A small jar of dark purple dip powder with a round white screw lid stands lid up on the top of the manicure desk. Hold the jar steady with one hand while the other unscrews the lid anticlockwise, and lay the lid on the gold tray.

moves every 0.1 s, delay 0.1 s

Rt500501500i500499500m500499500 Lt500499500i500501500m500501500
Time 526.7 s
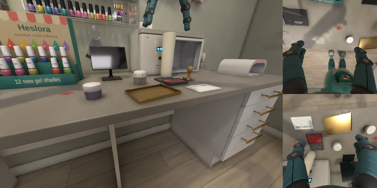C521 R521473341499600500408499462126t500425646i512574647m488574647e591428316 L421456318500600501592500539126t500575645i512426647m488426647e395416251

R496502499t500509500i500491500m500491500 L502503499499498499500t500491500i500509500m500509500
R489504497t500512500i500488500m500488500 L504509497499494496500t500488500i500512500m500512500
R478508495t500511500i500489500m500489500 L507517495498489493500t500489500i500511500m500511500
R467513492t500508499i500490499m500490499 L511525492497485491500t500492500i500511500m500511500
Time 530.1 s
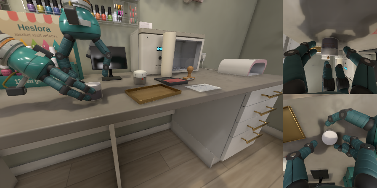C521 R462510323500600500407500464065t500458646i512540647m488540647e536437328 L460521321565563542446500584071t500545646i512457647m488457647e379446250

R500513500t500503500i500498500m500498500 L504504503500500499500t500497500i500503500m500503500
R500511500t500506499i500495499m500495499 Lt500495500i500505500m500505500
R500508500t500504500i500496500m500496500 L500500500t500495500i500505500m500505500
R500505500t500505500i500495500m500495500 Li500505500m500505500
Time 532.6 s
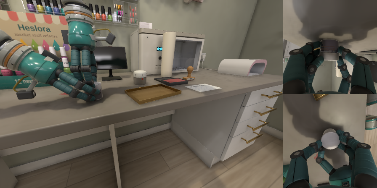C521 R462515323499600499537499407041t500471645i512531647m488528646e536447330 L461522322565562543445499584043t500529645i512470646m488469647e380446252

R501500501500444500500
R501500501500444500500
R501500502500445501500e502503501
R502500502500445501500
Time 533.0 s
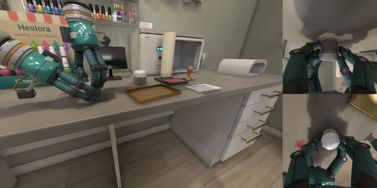C521 R461515323500600499593500464041t500471645i512531647m488528646e536448331 L461522322565563543445500584043t500530645i512470646m488470647e380446251

R502500502501445500500
R501500502501445500500
R501500503500445500500
R501500503500445500500
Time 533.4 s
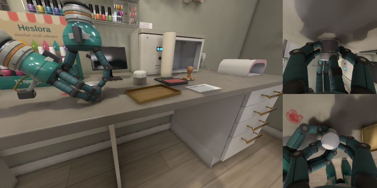C521 R462516323500600500590500543041t500471645i512531647m488528646e536451331 L461522322565562543445500584043t500530645i512471646m488470647e380447251

R500500502500447500500t500519494i500484496m500486497e499501500
R500500502501456500500t500507498i500494499m500495499
R500499502501469501500t500499500i500501500m500501500
R500500502500490500500t500498500i500502500m500502500
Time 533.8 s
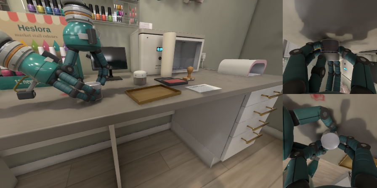C520 R463517323501600500542500591043t500469645i512531647m488529646e537453331 L462523323566562542446500584043t500530645i512471646m488470647e379448252

R499500502500511500500t500498500i500504500m500504500
R499500501500529500500t500498500i500505500m500505500
R500500500501540500500t500497500i500503500
R500501500501544500500m500503500
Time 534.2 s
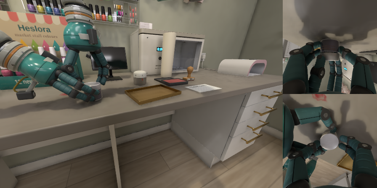C520 R463517323500600500561500579051t500465645i512535647m488533646e537453331 L462524322566562541447500585043t500530645i512471646m488470647e379448252

R500501500500544500500t500499500i500495500m500496500
R500501500500536500500e498494499
R499501500500525499500i500495500
R500500499500513499500i500495500m500496500
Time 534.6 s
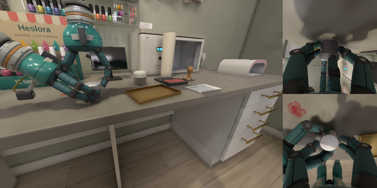C520 R463517324500600500595500533050t500464645i512531647m488531646e537451330 L462524322566562541447500585042t500530645i512471646m488470647e379448252

R500500499500503500500i500495500m500496500
R500500500500491500500i500495500m500496500
R500500500500479500500i500495500m500501500
R500500500500465501500t500505499i500496499m500497499
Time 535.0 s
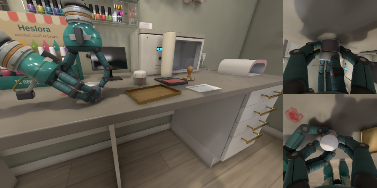C520 R463517323501600500594499535047t500464645i512527647m488528646e537451330 L462523322566563541447500585042t500530645i512471646m488470647e379448252

R500500500499453501500t500516497i500490497m500490498
R500500499499447500500t500524493i500483494m500483495
R500500500500446500500t500525493i500482494m500482495
R500499500500446500500t500526493i500480494m500481495
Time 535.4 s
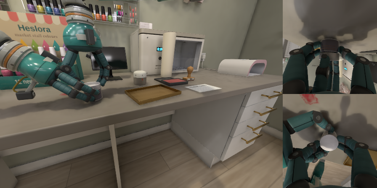C520 R463517323500600500550500587042t500467645i512525646m488526646e537454331 L462523322566562541447500585042t500530645i512471646m488470647e379448252

R500499500500446500500e500500500
R500499500500446500500
R501499500500447500500m500481494
R501499500500447500500
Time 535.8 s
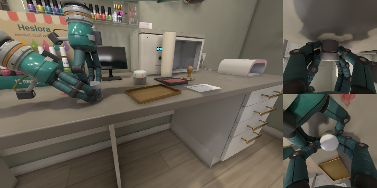C521 R462516323500600500471500596041t500468645i512526647m488526646e536454331 L461522322566562543446500584043t500530645i512471646m488470647e380446251

R502500501500446500500
R501500501500446501500 Lt500475492
R501500501501448501500t500523493i500478493e501499500
R501499501501457501500
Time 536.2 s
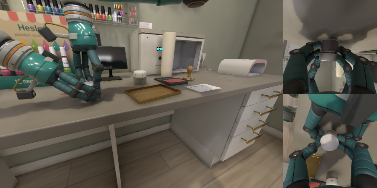C521 R462516323500600499411500546041t500468645i512526647m488527647e536455332 L461522322565563543445499584043t500530645i512471646m488470647e380446251

R501499501501468500500
R501498501500483500500 L500501499
R500495501
hold
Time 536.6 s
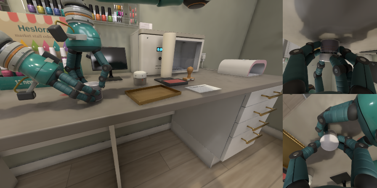C520 R463517323500600500401500510041t500468645i512526647m488526646e538456331 L462524322566563542447500585043t500530645i512471646m488470647e379448253

hold
hold
R501494500
R501488500 Lt500481495i500515497m500516496
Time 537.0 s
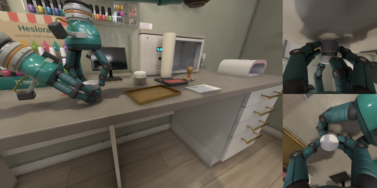C520 R463516323500600500401500510041t500468645i512526647m488526646e538456331 L462524322566563541447500585043t500530645i512471646m488470647e379448253

R502483501 Lt500493499i500505499m500506499
R503481501 Lt500501500i500499500m500499500
R509481502500504500500 Lt500502500i500498500m500498500
R516483503500510500500 Lt500503500i500497500m500497500
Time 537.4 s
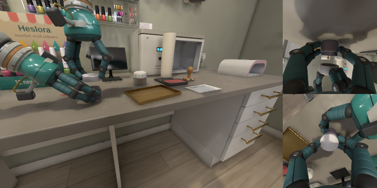C520 R464508323500600500401499511041t500468645i512526647m488526646e540452331 L462524322566563541447500585046t500532646i512469646m488469647e379448252

R527487506500519499500 Lt500504500i500496500m500496500
R537492508500527499500 Lt500512500i500488500m500489500
R547499510500533500500 L499499499t500513500i500487500m500488500
R553506511500538500500e554495497 L497497498t500510500
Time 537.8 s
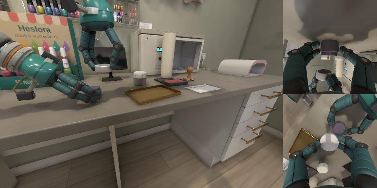C521 R476503326500600500409500542041t500468645i512526647m488526646e554448331 L460523322566563541447500585061t500540646i512462647m488462647e378447252

R555512511500542499500 L494494496
R553517510500544499500 L490491494499500501500
R545521509500544500500 L488488493499500502500
R536524507500543500500 L487488492498500503500
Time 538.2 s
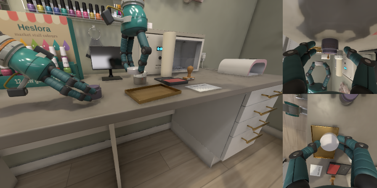C521 R499508331500600500451500587041t500468645i512526647m488526646e577448329 L458519320565564542446500584074t500547646i512455646m488455647e377444246

R526524505500540499500e522505493 L485486491497500504500
R517522503500536499500e514502495 L484484491497500505500
R509519502500531500500 L484484490497500505500e499480484
R505515501500524500500 L485484490497500505500e499482484
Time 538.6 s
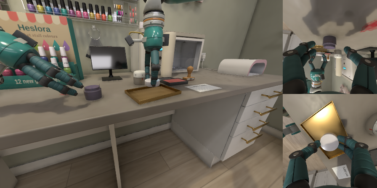C521 R510518333500600500507500600041t500468645i512526647m488526646e584450327 L451513316561569539446500584075t500547646i512455646m488455647e376436239

R502512501501515500500 L486484492497500504500e498485484
R500509500501507500500 L487488493497500504500
R499506500 L491491495498501503500
R500503500 L494494497499501502500
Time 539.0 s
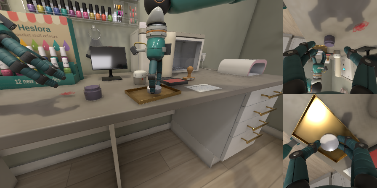C521 R511523334500600500526500597041t500468645i512526647m488526646e584452327 L445507312556574537446500584075t500547646i512455646m488455647e376432234

R500502500500500500500 L497497498499500501500
hold
hold
hold
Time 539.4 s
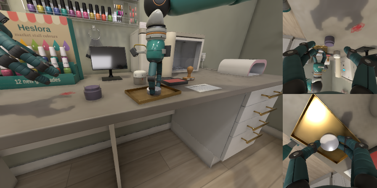C521 R511523334500600500526500597042t500467645i512526647m488526646e584452327 L444506311556575536446500584075t500547646i512455646m488455647e376431233

R500500500t500512497i500489497m500490497
Rt500499500i500499500m500499500
Rt500499500i500501500m500502500
Rt500498500i500503500m500503500
Rt500499500i500503500m500503500
Rt500499500
R500495500t500492500i500511500m500510500
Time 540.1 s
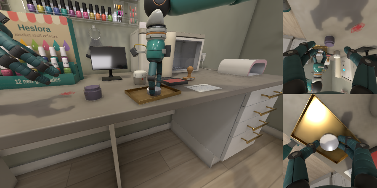C521 R511523334500600500526500597048t500464645i512529647m488530647e584452327 L444506311556575536446500584075t500547646i512455646m488455647e376431233

R501485500t500493500i500511500m500510500
R503472500t500496500
R506461499
R510456498t500495500i500507500m500507500
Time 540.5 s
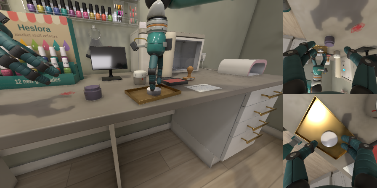C521 R511515333500600501526499597063t500458645i512539647m488539647e586448325 L444506311556575536446500584075t500547646i512455646m488455647e376431233

R515458497
R517466497
R515476497
R510486498
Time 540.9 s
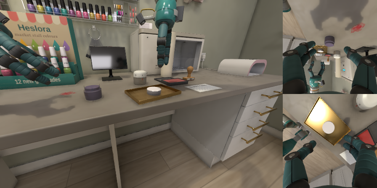C521 R515500333500600501528500596073t500454645i512545647m488545647e590445320 L442508314556575534448500585075t500547646i512455646m488455647e371433237

hold
hold
hold
R500500500
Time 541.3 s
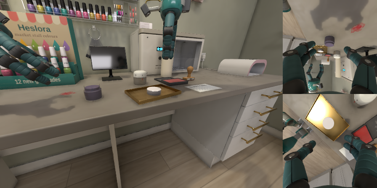C521 R519496332500600500526500597074t500454645i512545647m488545647e594442320 L444506311556575536446500584075t500547646i512455646m488455647e376431233

hold
hold
hold
hold
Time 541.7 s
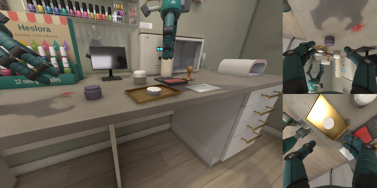C521 R519496332500600500526500597074t500454645i512545647m488545647e594442320 L444506311556575536446500584075t500547646i512455646m488455647e376431233

hold
hold
hold
hold
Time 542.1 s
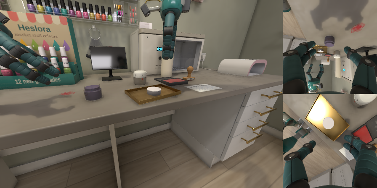C521 R519496332500600500526500597074t500454645i512545647m488545647e594442320 L444506311556575536446500584075t500547646i512455646m488455647e376431233

done
